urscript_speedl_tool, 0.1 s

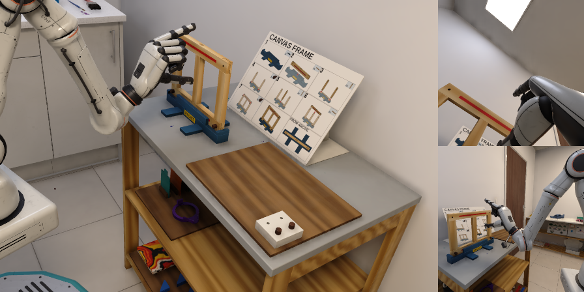R -43 421 1166, 84 -3 55, -2 -100 -2, 97, tips 22 -14 175, 22 148 176, 9 62 106, -14 57 94, -31 55 84. Base. Camera 671, 5 52 85, 99 -10 0

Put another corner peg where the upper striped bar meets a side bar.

speedl(in_tool([-0.131, -0.045, 0.005, 0.17, -0.09, -0.16]), a=5)
rq_move(109)
set_thumb([0.000, 0.044, -0.006])
set_index([0.000, -0.047, -0.008])
set_middle([0.000, 0.000, 0.000])
set_ring([0.000, 0.000, 0.000])
set_little([0.000, 0.000, 0.000])
set_base([0.000, 0.000, 0.00])
